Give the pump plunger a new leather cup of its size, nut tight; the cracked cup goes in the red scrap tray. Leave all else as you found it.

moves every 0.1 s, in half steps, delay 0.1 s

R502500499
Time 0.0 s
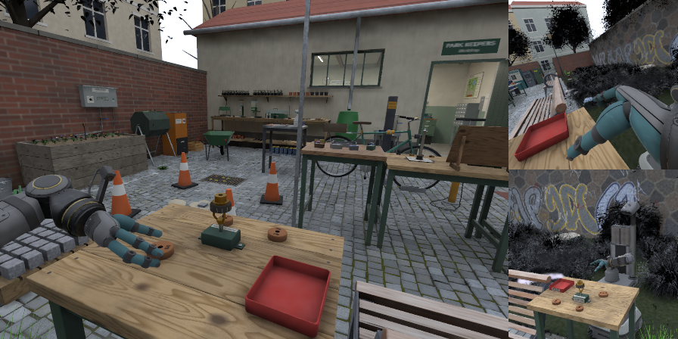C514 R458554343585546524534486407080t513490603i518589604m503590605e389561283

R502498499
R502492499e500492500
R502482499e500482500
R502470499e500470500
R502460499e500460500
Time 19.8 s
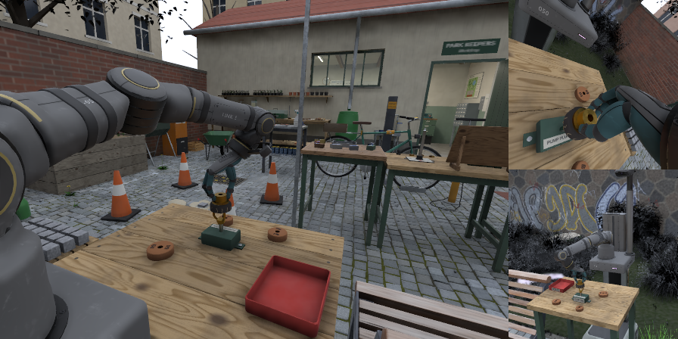C514 R477554401499600501407500464022t514521604i518557605m503555604e449497355

hold
R499498498499498498500
hold
R499498498500500500500
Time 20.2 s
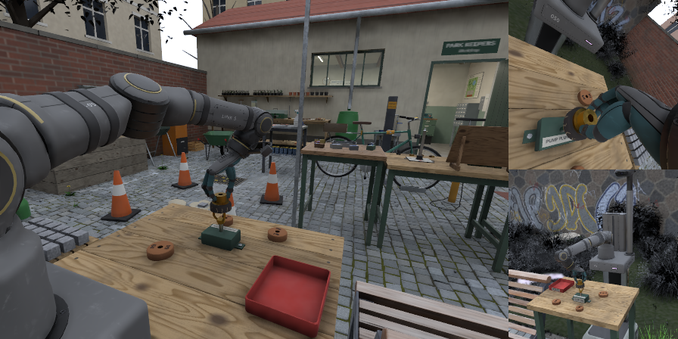C514 R477554401499600501409500458022t512521604i518557605m503555604e449498356

hold
hold
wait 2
R500498500499504498500t500514496i499491497m501497499
R502498499499512498500t500501500i500499500m500499500
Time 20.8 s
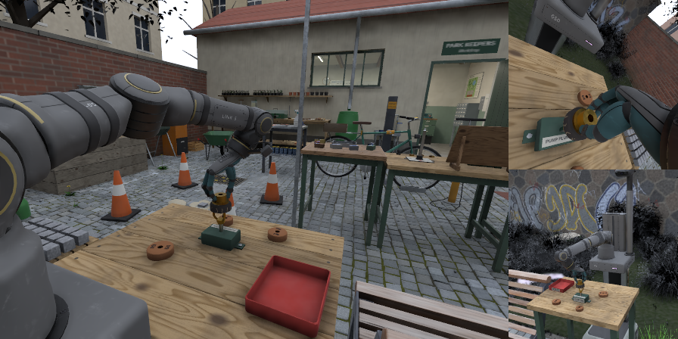C514 R477554401499600501409499458022t512521604i518557605m503555604e449498356

R502498499499532498500t500499500i500501500m500501500
R500498500498554501500t500499500i500502500m500502500
R498500501498588501500t500499500i500502500m500502500
R498498501498616501500t501498500i500503500m500503500
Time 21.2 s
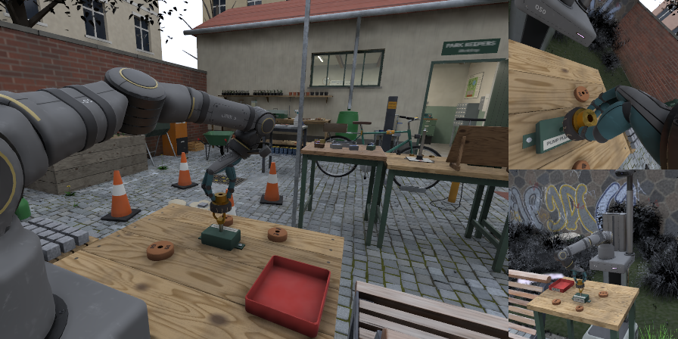C514 R477554401499600500403500475027t512518605i518559605m503557604e448497355

R498498501498636501500t501492500i500508500m500508501
R498498501500644500500t501490499i500509500m500510501
R500500500500648500500t501493500
R502500499498648501500t500497500
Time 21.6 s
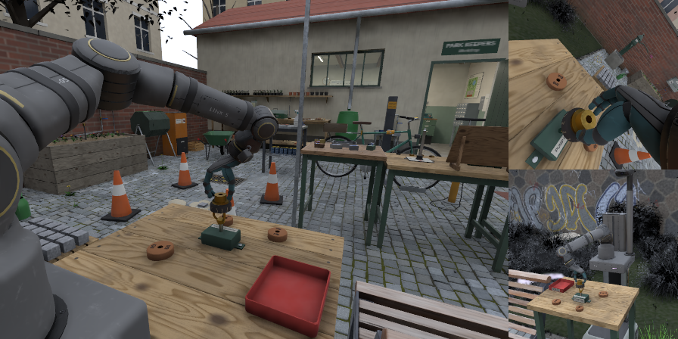C514 R477554402500600500411500545043t513510604i518567605m503566605e439487354

R503500497499650503500m500502500
R503500497499650503500t500501500
R503500497501650502500
R505500496498648501500
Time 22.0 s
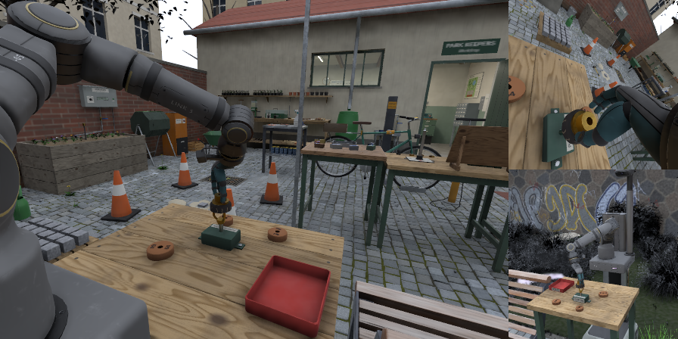C514 R477554402499600500472500596047t513509604i518569605m503569605e424478348

R505500496500642500500
R506500498497636499500e406514463
R504498501499630498500
R505496502501624497500
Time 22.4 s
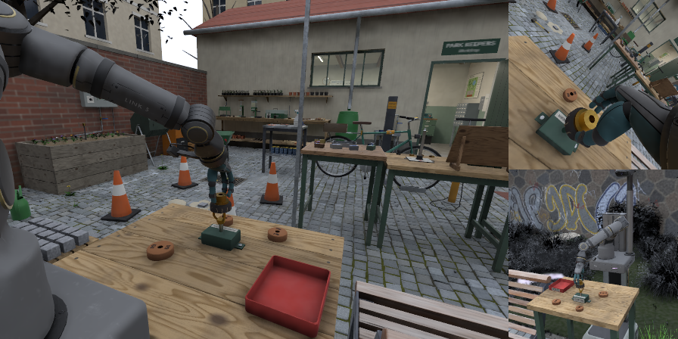C514 R477554401498600499547502588046t513509604i518569605m503569605e408476341

R504494505501624496500
R503496503501630496500e441632519
R504498501499640496500e478606527
R506500498499648496500e522564539
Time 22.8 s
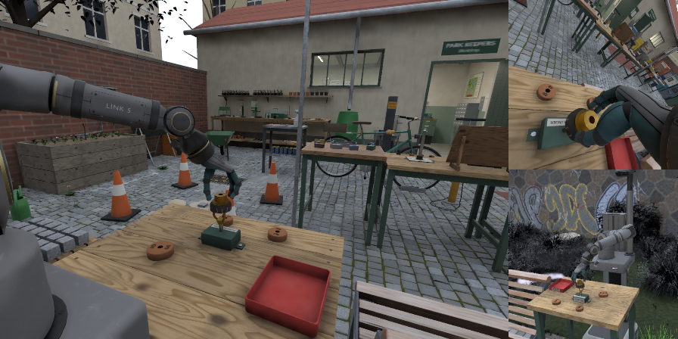C514 R477554402498600499592503539046t513509604i518569605m503569605e395491341

R507500495499652496500e562522550
R509500495499652496500e596494557
R507496495499652496500e624480558
R507494495499652496500e644488555
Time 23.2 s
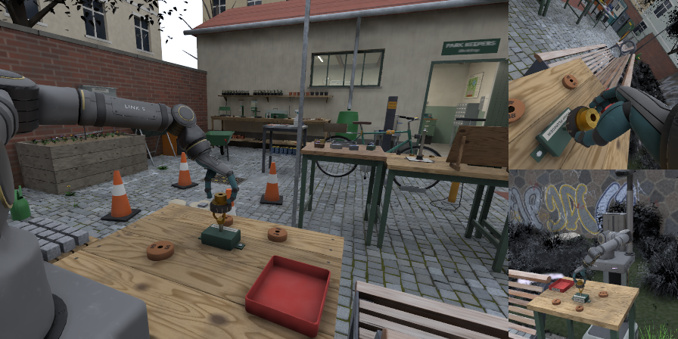C514 R477555401497600500592502460046t513509604i518569605m503569605e401498348

R505492496499650496500e657502549
R503492497497650499500e666524537
R501494497497640499500
R501496497498616501500e639530511
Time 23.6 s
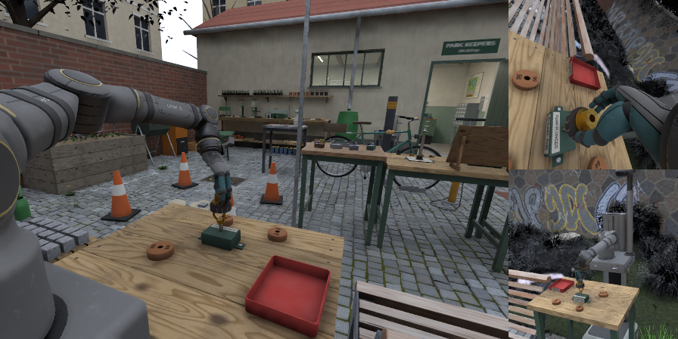C514 R478554401500600501534501406046t513509604i518569605m503569605e424497356

R499500498497588503500e621512494
R499498496501566502500
R499494498503544501500e554488490
R499496498
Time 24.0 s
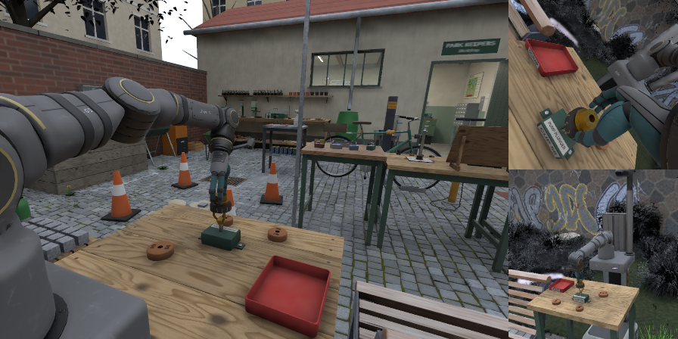C514 R478554401500600500485500401046t513509604i518569605m503569605e444500357

hold
hold
hold
hold
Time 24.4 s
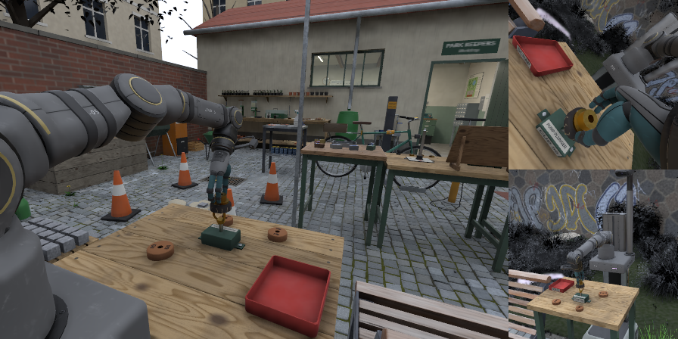C514 R477554401500600501478501402046t513509604i518569605m503569605e447499356

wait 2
Rt500505500i499495500m500495500
R500498500500498500500t500511500i499489500m500490500
Rt500512500i500488500m500488500
Rt500505500i500495500m500496500
R502500499500498500500t500505499i500497499m500499500
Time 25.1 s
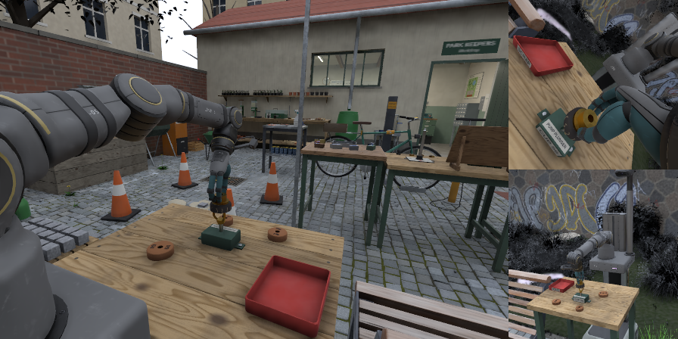C514 R477554401500600501479501402029t513518605i518560605m503560605e447499356

R503500501500496500500t501510498i500493498m501498499
R503500503498486501500t501516495i500489497m501495498
R503498503498470501500t501515496
R503500501500434500500t501515496i499487497m500494499e432480505
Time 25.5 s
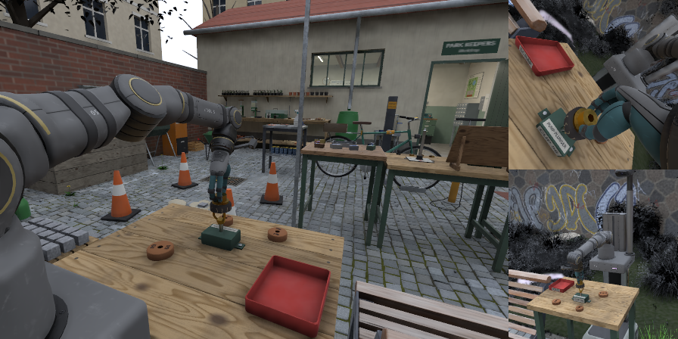C514 R477554401500600500481500402024t513521604i518559605m504558605e447500356

R503498501502396499500
R501498502502368499500
R501498502502352499500m500494498e347430469
R503498501500348500500
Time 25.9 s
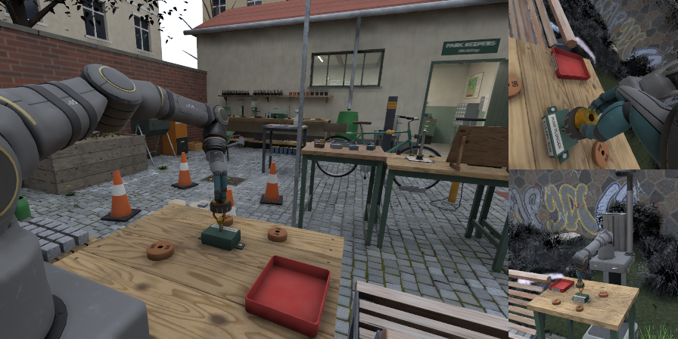C514 R477554401500600501526501403023t513522604i517559605m503558605e434495356

R503498501499346498500
R503498501499346498500e412408425
R501498502501344497500
R500498500501344497500
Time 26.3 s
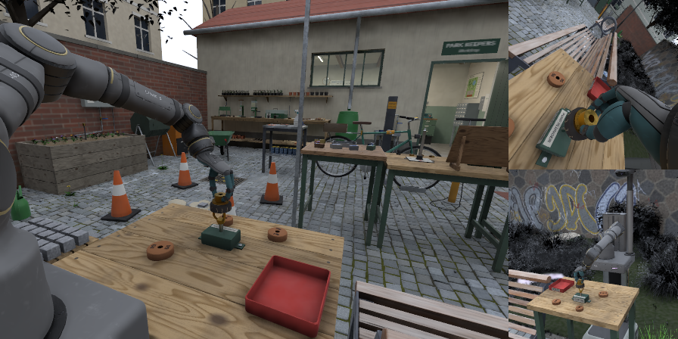C514 R477554401499600500588501452023t511521604i517558605m503558605e414482348

R500500500502344499500t504516496i500489497m501496499
R499502498500346500500
R497502499502352499500
R498500501504382499500
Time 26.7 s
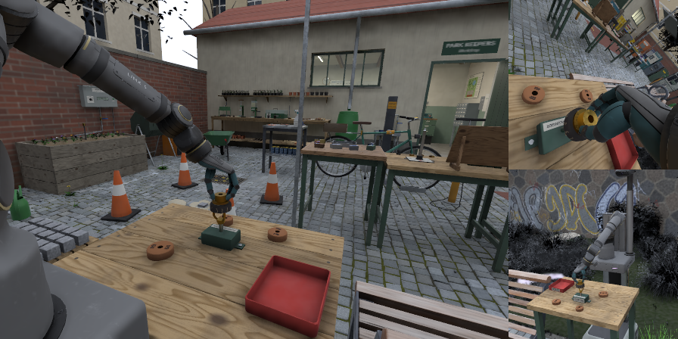C514 R477554401498600499594502533024t513520604i517557605m503556605e415466336

R496498501504416499500
R496498501503444497500
R496498501502458499500
R498500501500462500500
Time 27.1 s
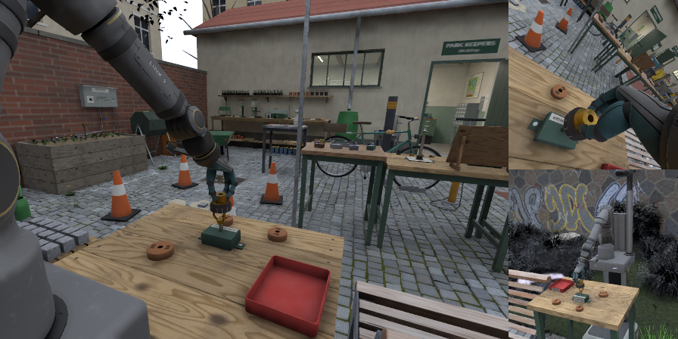C514 R477554401499600500563501577023t513521604i518557605m503557605e432456328

R500500500500464500500e508500499
R499500503502464499500
R499500503502464499500
R499500503502454499500
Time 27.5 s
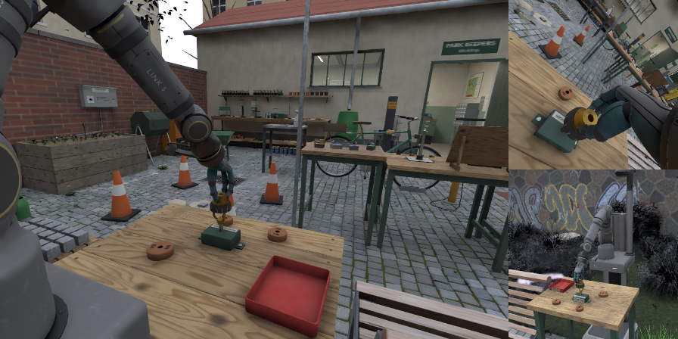C514 R477554401499600499547501588023t513521604i518558605m503557605e434456327

R499500503500422500500e515514520
R501500502502388499500e510532547
R501498502503364501500e505556575
R501498502504352501500e506580595
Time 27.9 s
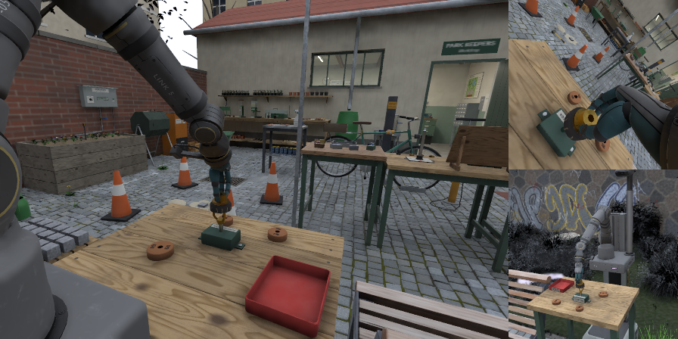C514 R477554401499600499513501599023t513521604i518558605m503557605e437457329

R501498502504348501500e509604605
R500498500502346499500e515622603
R500498500500344500500e525632591
R499500498500344500500t498517495
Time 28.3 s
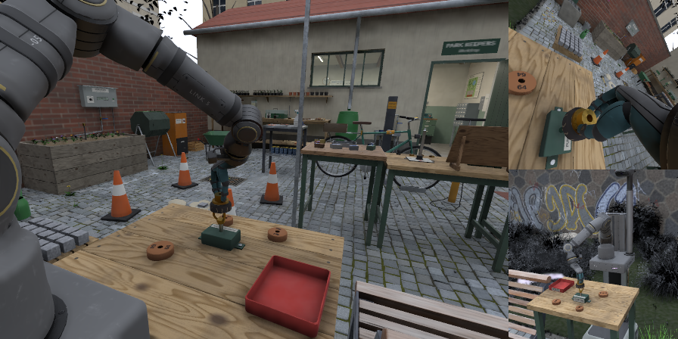C514 R477553401500600501438499579023t516520605i518557605m504556605e438471344

R499500496498346501500
R501500496498352501500
R503500497498370501500e546592522
R501500496498394501500
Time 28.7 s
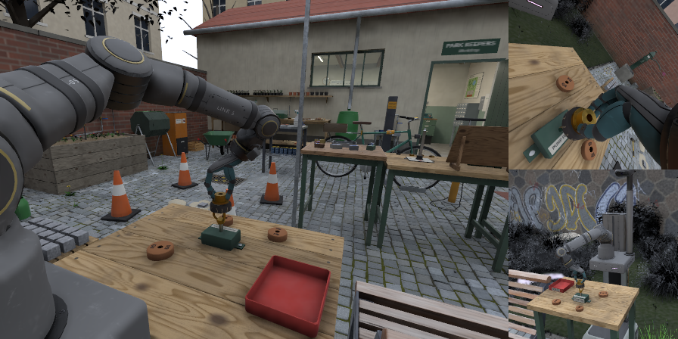C514 R477553401500600501400500507023t516521604i518558605m504555604e445488353

R501500496497432499500t497516495
hold
hold
R499500498500496500500
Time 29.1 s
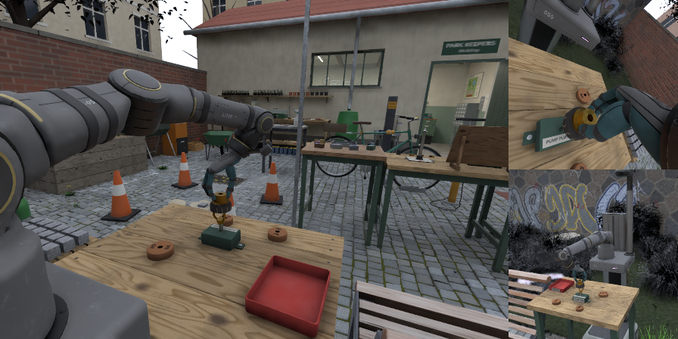C514 R477553401500600501407500462023t513521604i518558605m503556605e449497355

hold
hold
R502500499500504500500t500510497i500492498m500498499
R502500499500510500500t500503500i500498500m500499500
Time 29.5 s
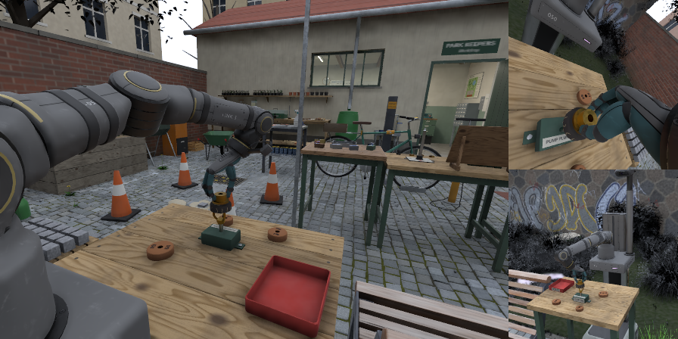C514 R477553401499600500408500461023t512521604i518558605m503556605e449498356

R503498501500530500500t500499500i500501500m500501500
R500498500500554500500t500499500i500502500m500502500
R498500501500586500500t500499500i500502500m500502500
R498500501498614501500t500498500i500502500m500503500
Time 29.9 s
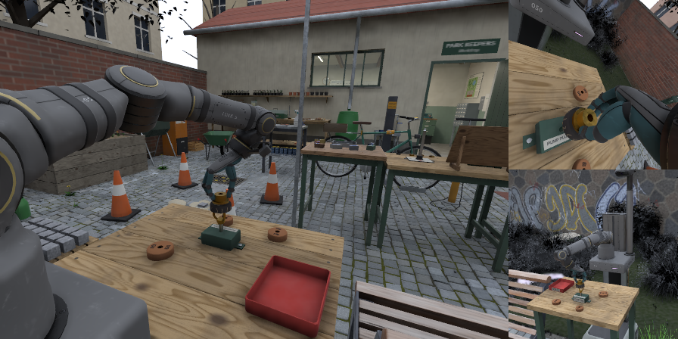C514 R477553401500600501402500478027t512519604i518560606m503558605e448496355

R498498501498634501500t501493500i500506500m500507500
R498498501498644501500t501490500i500509500m500509501
R500498500498646501500t501491500
R502500499501646502500t500496500m500505500
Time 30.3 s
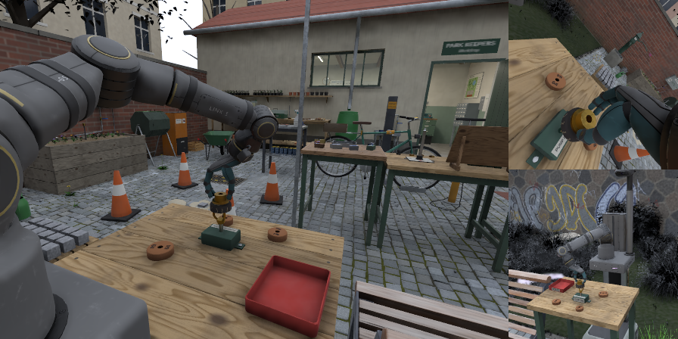C514 R477553402500600500412500547042t512511604i518567606m503566605e439486353

R501500497501646502500
R503500497501648502500t500501500
R503500497498648501500
R505500496498648501500
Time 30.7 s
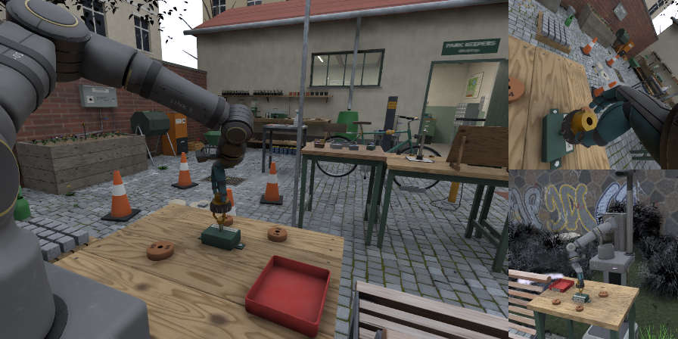C514 R477553402500600500472500596047t512509604i518569606m503569605e424477348

R503500497498644501500e386512459
R504498499500642500500e396526464
R504498501501636497500
R505496502501630496500
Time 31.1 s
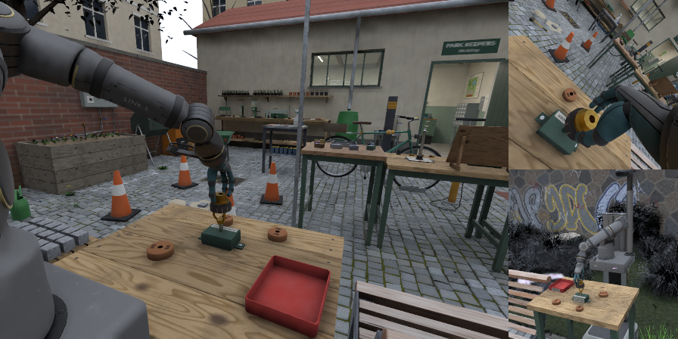C514 R477554401498600499549502587047t512510604i518569606m503569605e407476341

R504496505501628496500
R503498503499634496500e450628522
R504500501499642498500e492594530
R506500498499648496500e534548541
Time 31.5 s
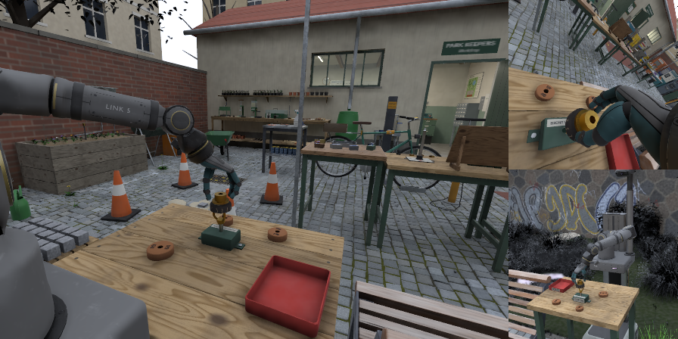C514 R477554402497600499594503535047t512510604i518569606m503569605e395492341

R507498495499650496500e571510551
R507496495498652494500e603486557
R507494495498650494500e629480559
R507494495498650494500e646492555
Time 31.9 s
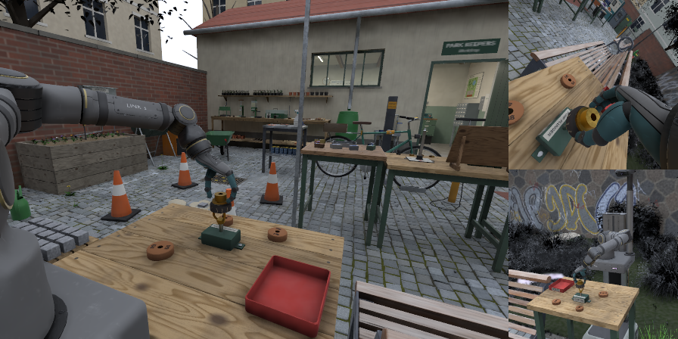C514 R477554401497600500590502456047t512510604i518569606m503569605e402497348

R506492498499648496500e658510546
R504492499499648498500e665530535
R501494497498632501500
R501498496499606503500e630524509
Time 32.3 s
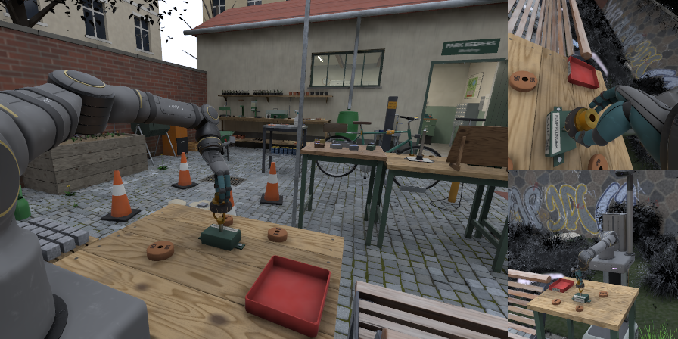C514 R478554401500600501531501405047t512510604i518569606m503569605e426498356

R501500496499580503500e608504494
R499498498501558502500
R500496500503538501500e550492491
hold
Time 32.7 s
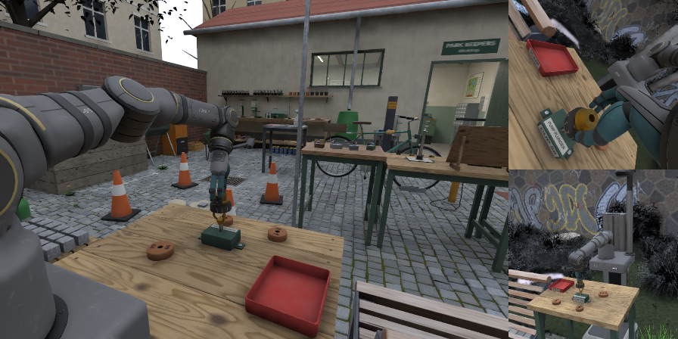C514 R478554401500600500487500401047t512510604i518569606m503569605e444500357

hold
hold
hold
hold
hold
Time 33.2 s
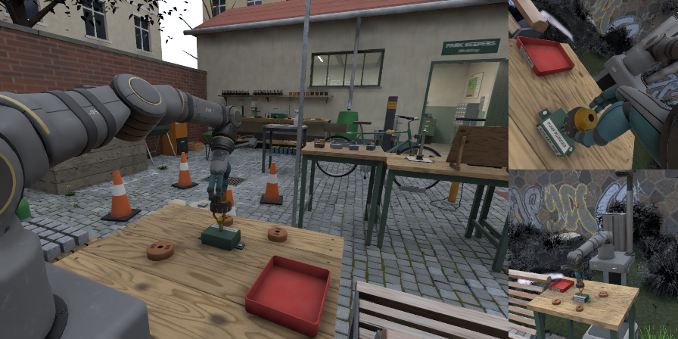C514 R477554401500600501481501402047t512510604i518569606m503569605e447499356

R502500499500498500500t500501500i500499500m500499500
Rt500507500i500493500m500494500
Rt500512500i500488500m500488500
R500498500498498501500t500512500i500488500m500488500
Rt500501500i500498500m500499500
R500498500500494500500t501504499i499496499m500501500
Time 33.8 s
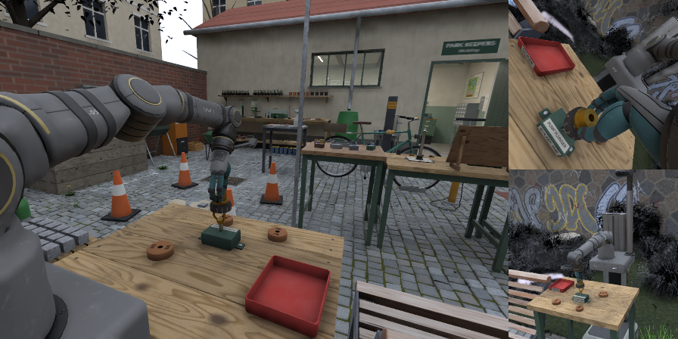C514 R477554401500600501482501402028t512519605i518560606m503560605e447500356

R501500502500486500500t501510497i499492497m500499498
R500500500500470500500t501515496i499489497m500496498
R500500500500434500500t501511497i500491497m500497499e427476504
R500498500502398499500t501511497i500490498
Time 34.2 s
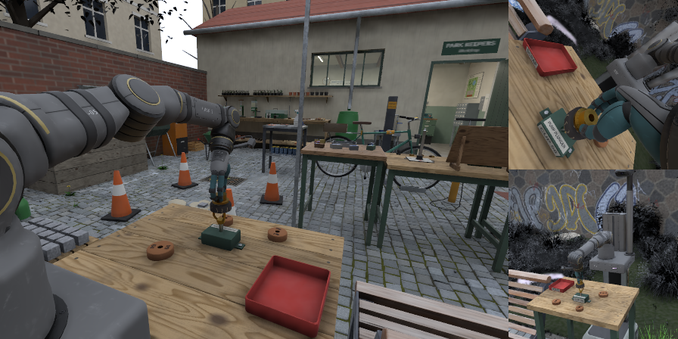C514 R478554401500600500489500401025t513522604i518559605m503559604e446499357

R498498501502370499500t500511497
R500496500500356500500t499513496i499488497m501495499e352432465
R500496500499350498500t499513497m501494499
R500496500499348498500
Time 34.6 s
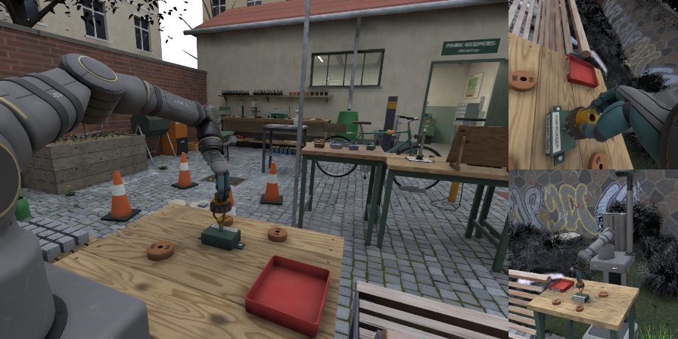C514 R477554401499600501547502412023t514523603i518559605m503559604e427491355

R499496498499348498500e418404423
R499498498499348498500
R499498496499348498500
R499500496501348497500t500515496i500491498
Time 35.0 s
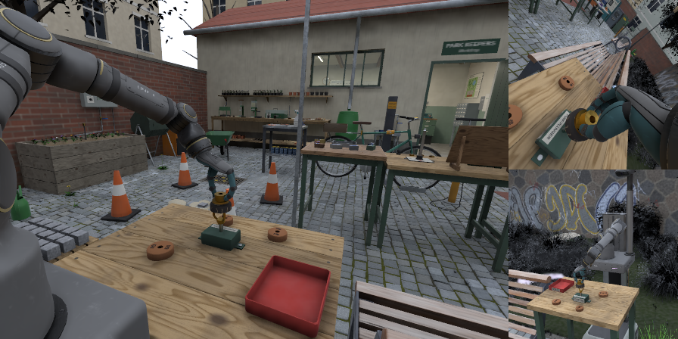C514 R477553402499600500596501474023t513522604i518556605m504558605e412478344

R500502494502348499500
R498502494502354499500
R501498496502384499500
R499498498502418499500
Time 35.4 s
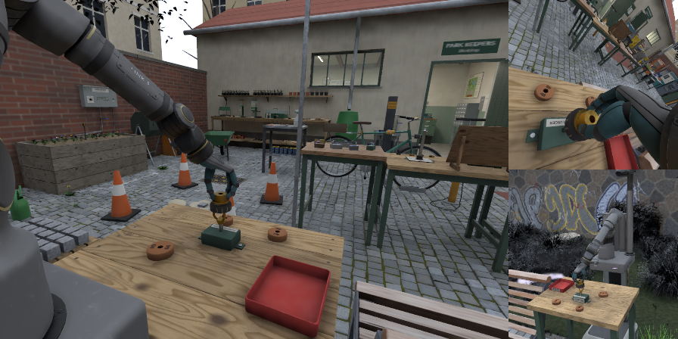C514 R477554401498600499585502553023t514522604i518556605m504558605e421461333

R502498499502446499500
R502498499502460499500
R504500499500464500500
R504498499500466500500e510500499
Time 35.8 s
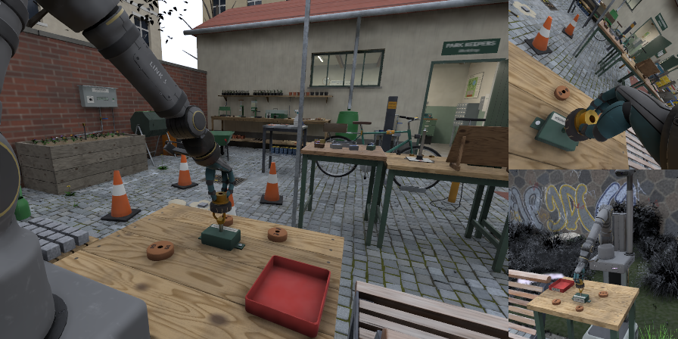C514 R476553401499600500558501581022t514522604i518557605m504558605e433456327

R504498499502464499500
R504498501502464499500
R504498501502448499500
R504500501501416502500e515516524
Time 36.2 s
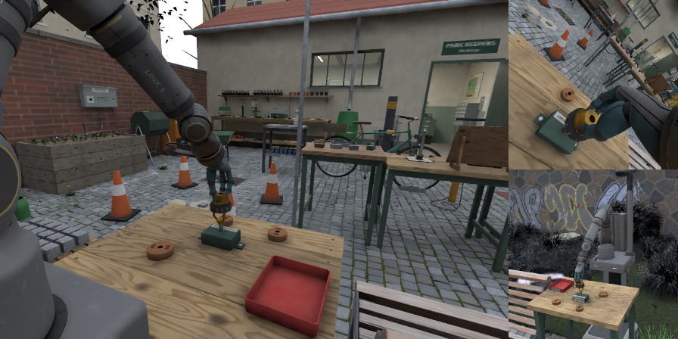C514 R476553401500600500542500591023t514522604i518557605m504558605e435455326

R504498501503384501500e510536552
R505498502504362501500e504560579
R505496502504352501500e505584598
R505498502504348499500e510606607
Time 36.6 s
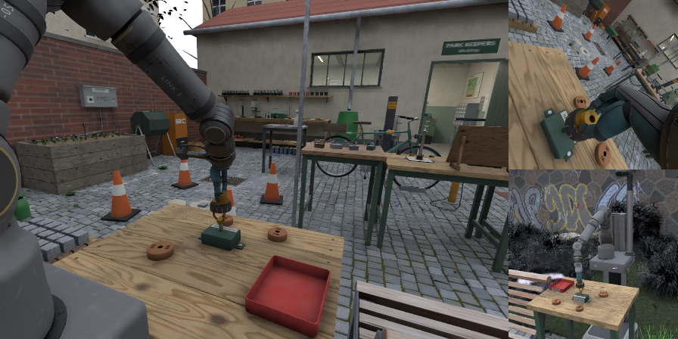C514 R477553401499600499492501600023t514522604i518556605m504558605e437459332

R505498502502348499500t497516495i499492498m500497499e516626605
R504498501500348500500e529630589
R503498501500348500500
R503500501499346503500t494516495
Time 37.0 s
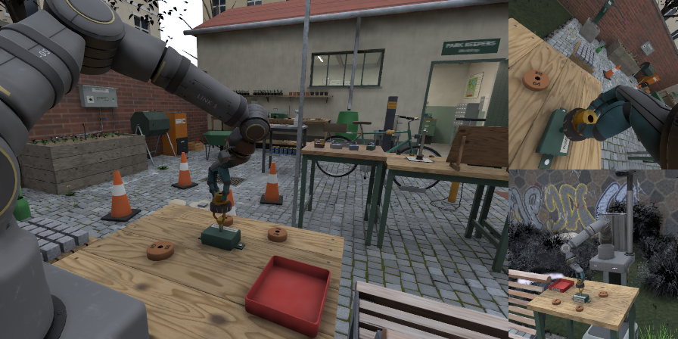C514 R477553401501600501422500562023t517521604i519557605m504557605e438476348

R503500501499356503500
R503500501498374501500e548586523
R501500502498404501500e529574517
R499500503498440501500t493514495i499490497
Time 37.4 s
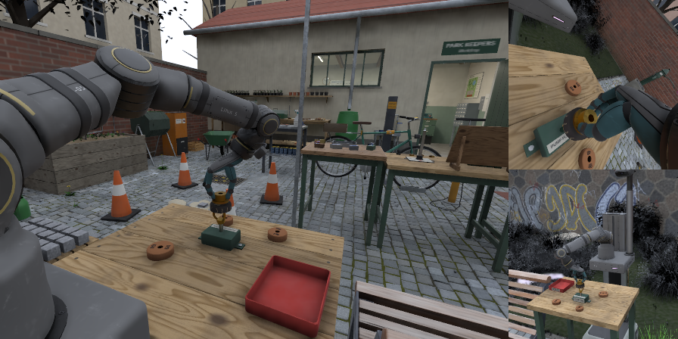C514 R478553400500600501401500489023t516522604i519558605m504558605e447491354

R499500503498468501500
hold
hold
hold
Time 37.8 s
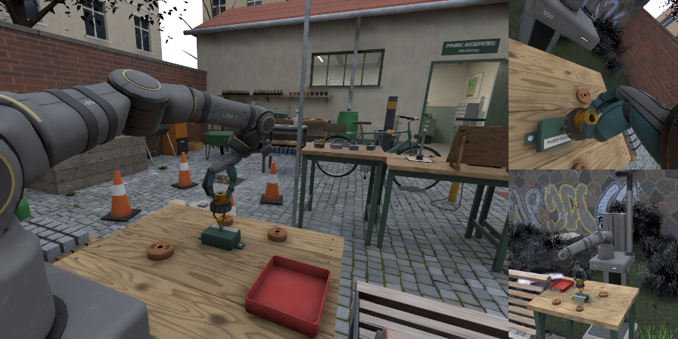C514 R478553400499600501407500464023t514522604i519558605m504559605e449497355

hold
R501500502500500500500
hold
Rt496514496m500495498
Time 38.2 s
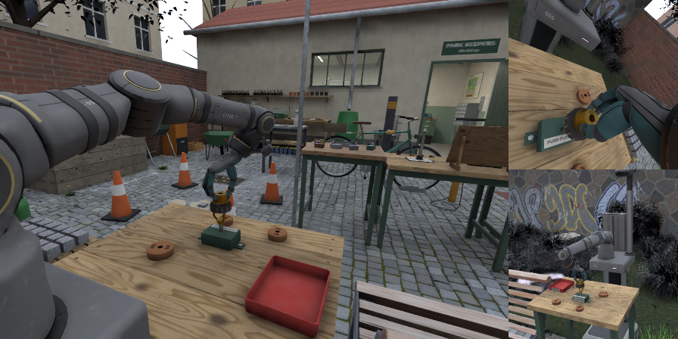C514 R478553400499600501407500463023t513523604i519558605m504559605e449498355

hold
Rt498509498i499493499m500496499
R497498503497504499500t499502500i500498500m500499500
R495498504497514499500t500499500i500501500m500501500
R495498504497534499500t500499500i500501500m500502500
